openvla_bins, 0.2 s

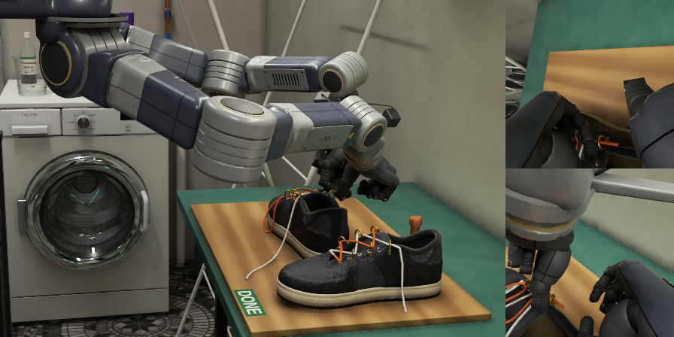R 179 52 1418, -31 73 61, 78 -17 60, 9, tips 17 30 107, 18 65 108, 6 44 74, -10 40 66, -22 39 59. L 136 46 1477, -38 92 6, -40 -11 -91, 0, tips 18 -39 106, 19 -50 108, 7 -45 63, -10 -43 56, -22 -42 51. Base. Camera 526, 3 -97 -25

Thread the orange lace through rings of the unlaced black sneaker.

125 127 131 124 127 132 26 128 128 128 128 128 128 128 128 128 128 128 128 128 128 128 128 128 127 124 122 126 0 128 128 128 128 128 128 128 128 128 128 128 128 128 128 128 128 128 128
